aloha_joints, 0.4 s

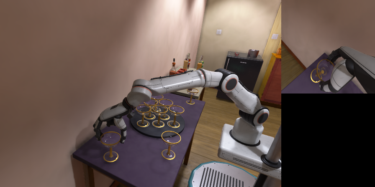R joints -46 46 52 -39 60 23, 662 560 132, -1 0 -100, 96 28 -1, 89, tips 21 13 177, 34 123 178, 8 122 178, -14 58 82, -31 58 73. Torso joints 346. Base. Camera 245 1079 674, 42 -81 -42, -87 -48 5
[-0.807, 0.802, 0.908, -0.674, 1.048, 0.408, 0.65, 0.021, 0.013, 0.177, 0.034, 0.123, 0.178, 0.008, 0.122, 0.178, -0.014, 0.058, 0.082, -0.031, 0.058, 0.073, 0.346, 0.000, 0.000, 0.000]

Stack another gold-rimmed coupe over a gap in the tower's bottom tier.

[-0.744, 0.609, 1.066, -0.629, 1.059, 0.314, 0.54, 0.022, 0.029, 0.176, 0.033, 0.115, 0.178, 0.009, 0.116, 0.177, -0.014, 0.061, 0.080, -0.031, 0.059, 0.072, 0.346, 0.000, 0.000, 0.000]
